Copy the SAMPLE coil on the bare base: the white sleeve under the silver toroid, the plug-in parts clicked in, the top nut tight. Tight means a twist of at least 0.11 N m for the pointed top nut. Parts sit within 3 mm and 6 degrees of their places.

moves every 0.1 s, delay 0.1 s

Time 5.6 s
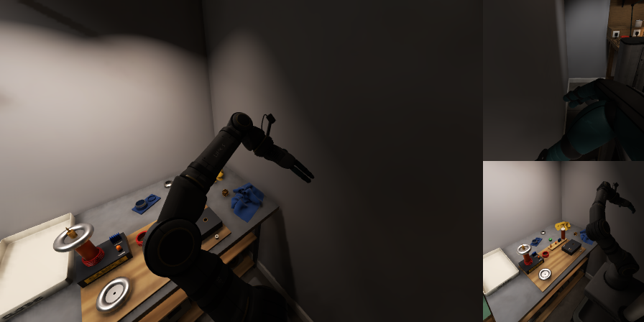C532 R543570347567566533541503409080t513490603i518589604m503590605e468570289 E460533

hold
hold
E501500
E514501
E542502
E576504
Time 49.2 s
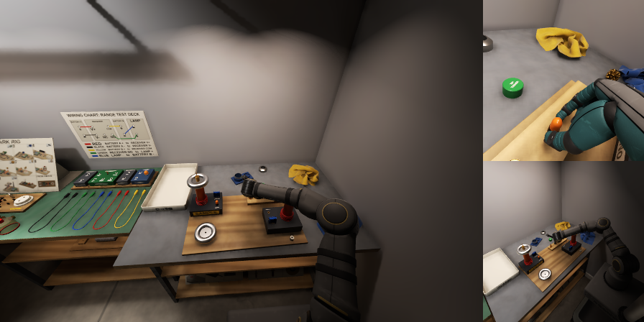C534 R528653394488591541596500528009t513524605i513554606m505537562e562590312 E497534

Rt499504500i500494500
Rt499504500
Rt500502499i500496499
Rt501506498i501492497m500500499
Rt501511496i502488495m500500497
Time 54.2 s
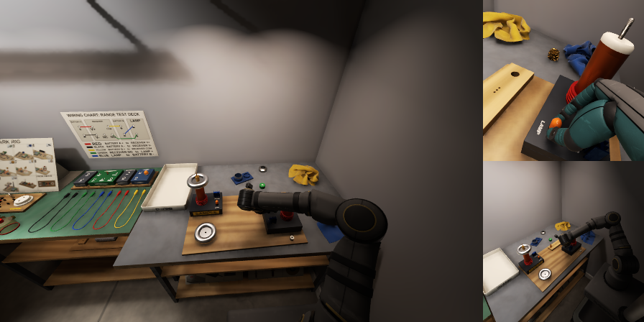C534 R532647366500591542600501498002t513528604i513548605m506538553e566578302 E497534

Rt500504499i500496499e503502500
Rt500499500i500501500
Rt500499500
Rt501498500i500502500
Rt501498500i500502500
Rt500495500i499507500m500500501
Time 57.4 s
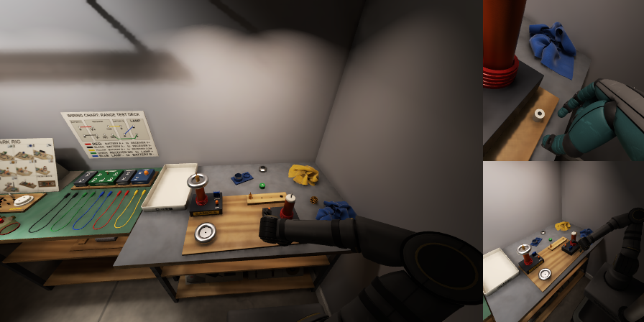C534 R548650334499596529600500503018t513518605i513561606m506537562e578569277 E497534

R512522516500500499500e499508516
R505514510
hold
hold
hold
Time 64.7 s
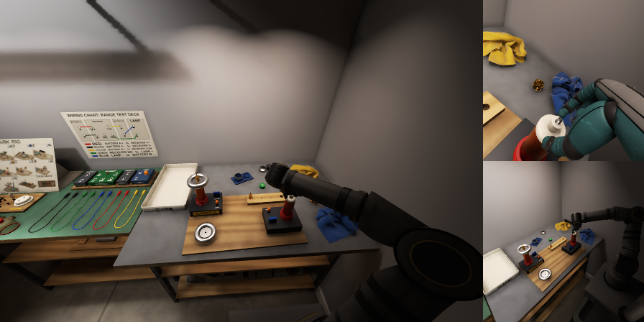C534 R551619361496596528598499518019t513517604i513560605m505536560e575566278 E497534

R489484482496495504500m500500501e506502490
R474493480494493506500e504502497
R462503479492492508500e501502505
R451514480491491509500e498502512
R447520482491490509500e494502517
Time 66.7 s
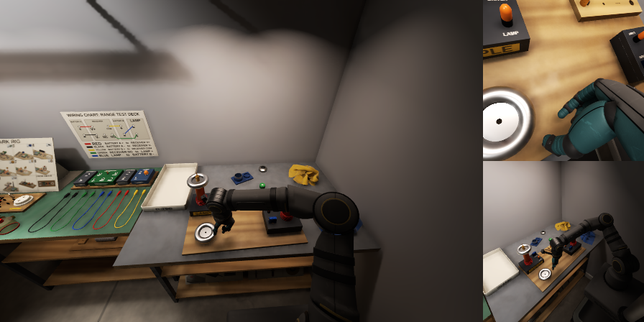C534 R479649341455587481573548548017t513519604i513560605m505536562e554579309 E497534

hold
hold
R496504508500498501500
R491508517500497501500
R486513525500494501500
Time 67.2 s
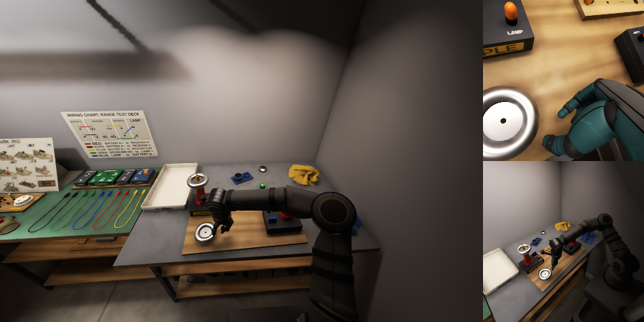C534 R477650342454586481572549548017t513519604i513560605m505536562e553579310 E497534

R483515527500493500500
R484515524500493500500
R486512519
R492507511
R496503505501499501500
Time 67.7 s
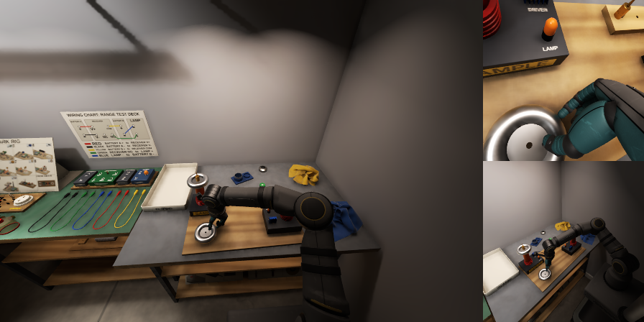C534 R471656352455586476568550554017t513519604i513560605m505536562e546586315 E497534

hold
hold
hold
R500501500t500501500i500498500e501504502
R501502500t500507500i500493500
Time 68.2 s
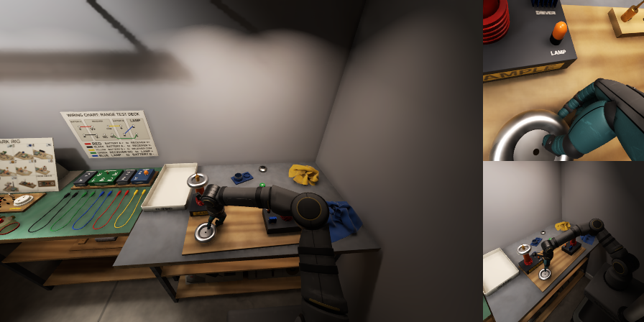C534 R470657353455586476567550555017t513519604i513560605m505536562e545586316 E497534

R501503500t500511500i501489500
R500504500t499506500i500496500
R500504500t500502499i501497499
Rt501510496i502491496m500500498
Rt502518494i503485494m500500497
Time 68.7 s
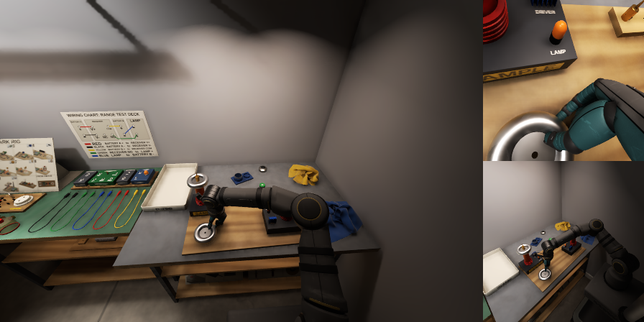C534 R470657354455586477567550555010t513523605i513554606m505536562e545588316 E497534

Rt502518494
Rt502520494i502484495m500500497
Rm500500497
hold
Rm500500497
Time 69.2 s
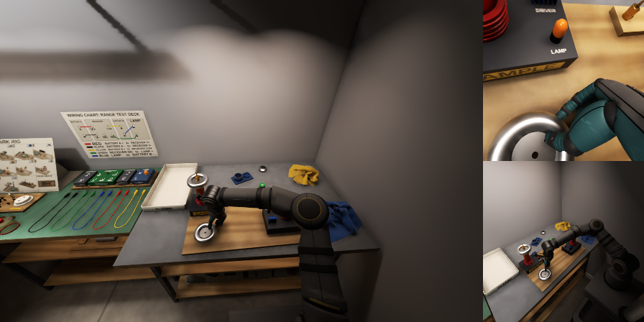C534 R470658354455586477567550555009t513523604i514553605m505536558e545588316 E497534

hold
R500500500
R502489501500501500500t503519494m500500498
R507475501
R518462503500503500500e514483489
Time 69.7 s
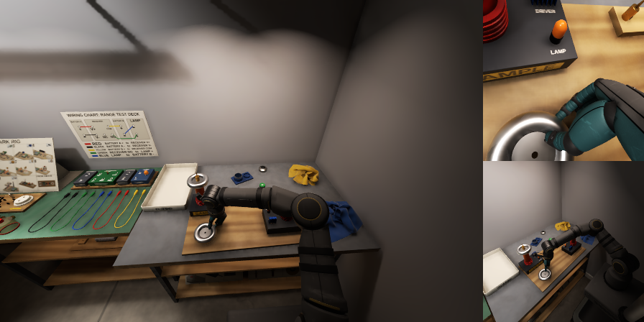C534 R470657353455586476567550555008t513524604i514553605m505536555e545587316 E497534

R530455504500504500500m500501499e523481485
R540455506499505500500e530482482
R547457507499504500500e533483479
R551459507499504500500e533485477
R553461507500504500500e532487476
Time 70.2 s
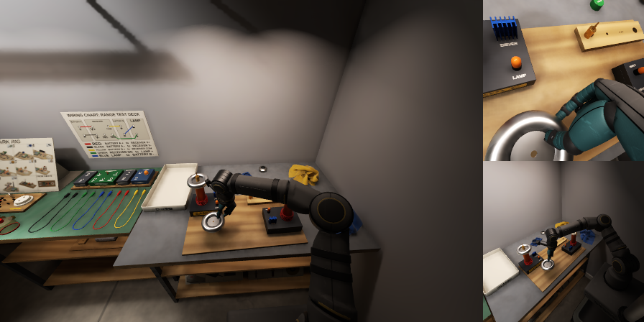C534 R480642355453586479569550552008t514524604i514553605m505537553e555580309 E497534

R554463507500505500500e530489476
R555465507499505500500e528492476
R556466508499505500500e525493477
R556467508499504500500e523495478
R557468508500504500500e521496479
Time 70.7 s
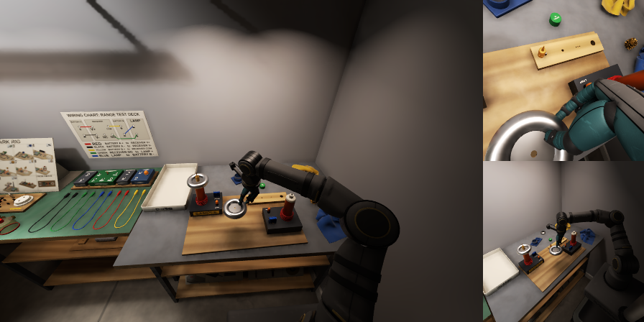C534 R503625358452586482572551547008t514524604i514553605m505537553e568575299 E497534

R558469508500504500500e519498480
R558471508499505500500e516499482
R559472508499505500500e514500484
R560475508499505500500e512501486
R561478507500505500500e511502488
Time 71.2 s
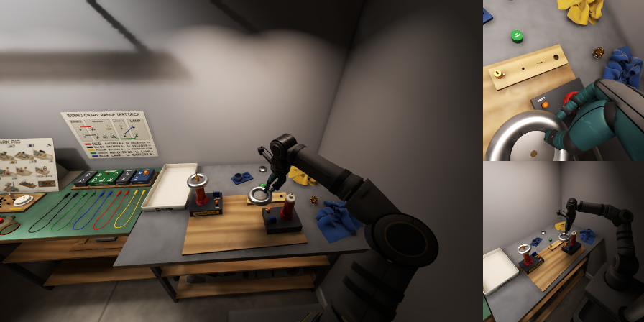C534 R530611361450585485575551541008t514524604i514553605m505537553e576574290 E497534

R560483507500505500500e510503491
R556489507500506500500e509504493
R546500506499505500500
R534510504499504500500
R520518502500503500500
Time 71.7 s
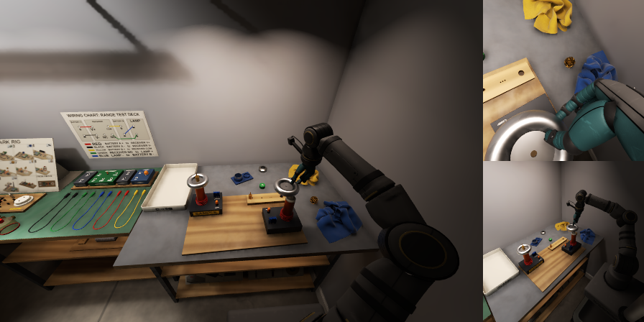C534 R555604364448585489578552535008t514524604i514553605m505537553e580576286 E497534

R510522501
R503517500
Rt503518493i501483493
hold
hold
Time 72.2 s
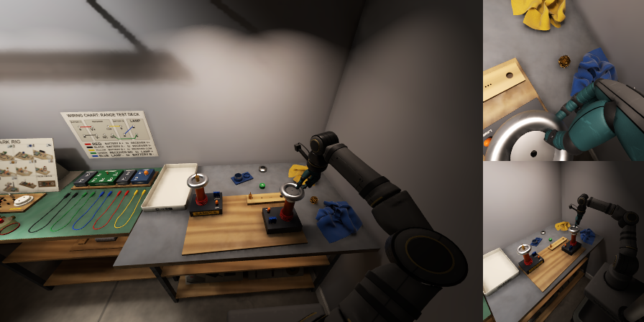C534 R560611365448585490579552533008t514524604i514553605m505537553e583578284 E497534

hold
R501500500
R501501499501500500500
R502502499502500500500t500517495i503483494
R502503498503500500500
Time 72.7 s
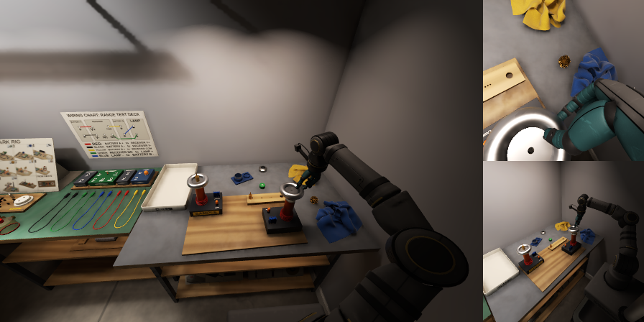C534 R560612365448585491579552533008t516525604i513553605m505537553e583578284 E497534

R502504499
R501505499502500499500
R500506499
R500506500
R501504500t499517494
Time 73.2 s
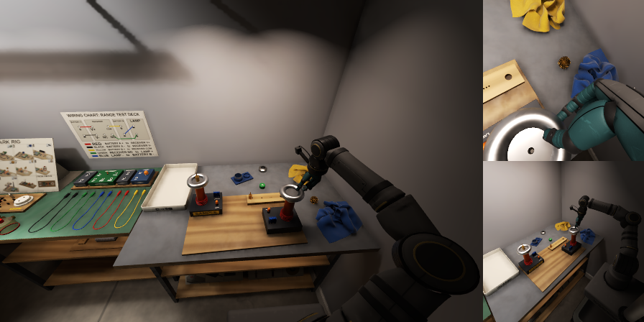C534 R560614364449586493580550534008t516525604i513553605m505537553e584578282 E497534

hold
hold
hold
R500502500t500513496i502487496e503504501
R500504500t500505499i501495499
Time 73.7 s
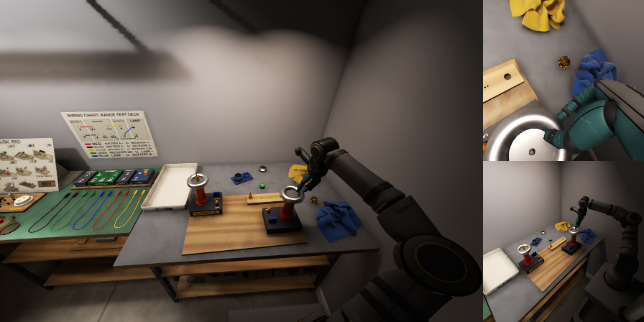C534 R561615364449586494580550534008t515525604i513554605m505537553e585578281 E497534

R500504500t500499500i500501500
Rt500499500i500501500
Rt500498500i500502500
R500500501t500498500i500502500
Rt500497500i500503500
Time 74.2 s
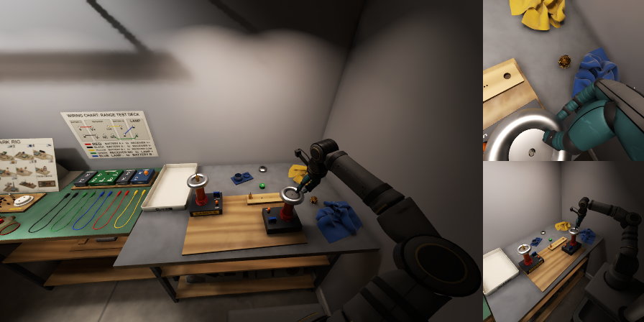C534 R561616364449586494580550534012t515522604i513557605m505537553e586579281 E497534

Ri500502500
Rt499498500m500499504
R500498500t499498500i500502500m500500505
R501489497t498496500i500503500m500500505
R501479495501500500500t499497500i500503500m500500503
R498471494502501499500m500500502
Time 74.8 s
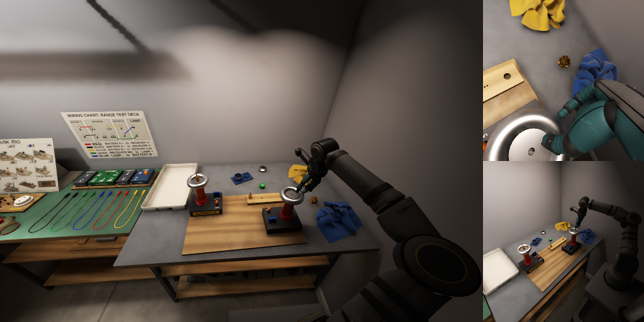C534 R561614363449586493580550534018t513518604i513561605m505537558e585579281 E497534

R493468497504501497500m500500502
R482473504506502496500m500500503e488488502
R471481511507502494500m500500502e485489508
R458495518509502493500m500500502e482490514
R451507523510502492500e479490517
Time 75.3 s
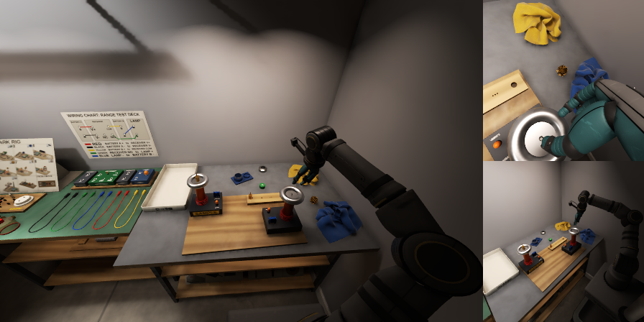C534 R554604365454589501583543536020t513517604i513562605m505537561e581574281 E497534

R448521524511502492500e478492519
R449531524512502491500e478495520
R453539521512502491500e479498520
R456545519512503492500e479500522
R461550516512503492500e479502523
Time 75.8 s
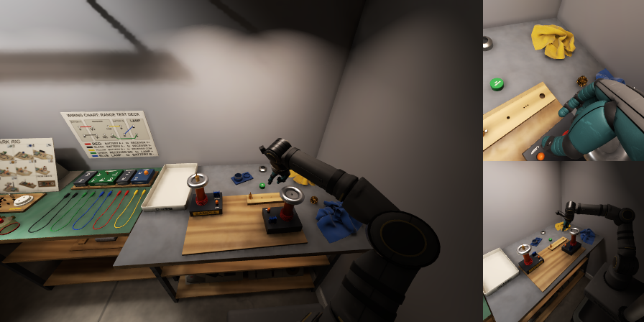C534 R536613374465593515588527539020t513517604i513562605m505537562e572571289 E497534

R465554514512503492500e478505524
R469556510512502492500e478508525
R474556508512502492500e478511525
R480547505511502492500e480511522
R487536503509501493500
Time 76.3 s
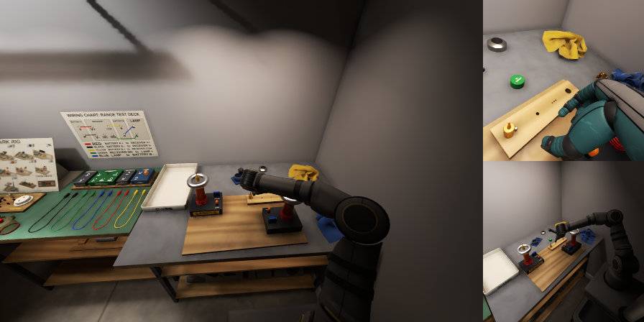C534 R520637381479592534592507538020t513517604i513562605m505537562e563573300 E497534

R493520501506501496500
hold
R500502500
hold
hold
R498505508
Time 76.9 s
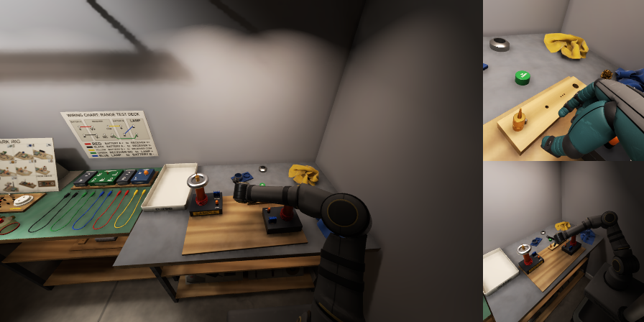C534 R518644382484590540593500537020t513517604i513562605m505537562e558576305 E497534

R494510515
R491516523
R489518526
R491516525500499499500
R492513520
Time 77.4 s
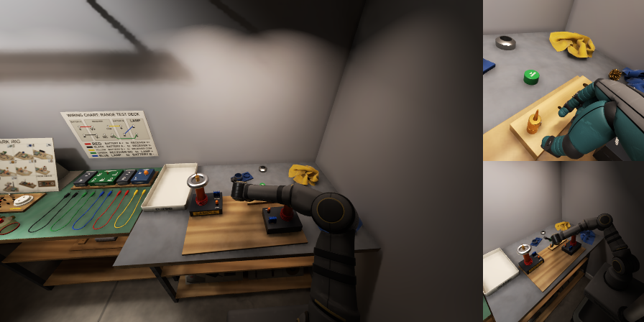C534 R516648387484590540593500537020t513517604i513562605m505537562e555580310 E497534

R496507512
R498503506500500500500
hold
hold
hold
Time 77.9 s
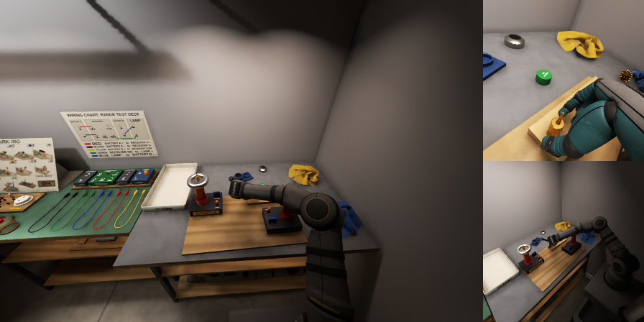C534 R513652394484591539593500538020t513517604i513562605m505537562e551585313 E497534

Rt500503500i500497500
Rt499508500i500491500
Rt500512500i501488500
Rt500509500
Rt500504499i500495499
Rt501507498i501492497m500500498
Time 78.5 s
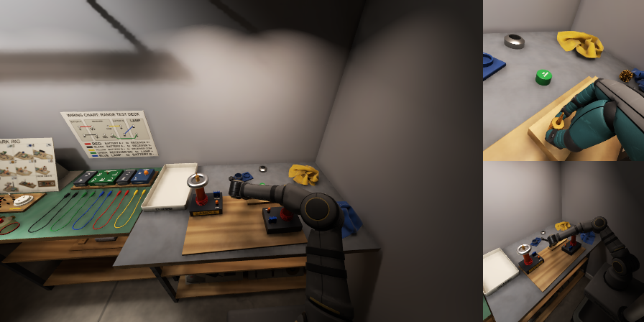C534 R513652394484591539593500538006t513526605i513552606m505537562e551585313 E497534

Rt501510497i502490496m500500497
hold
Rt501510497i501491497m500500497
Rm500500497
Rt501510497
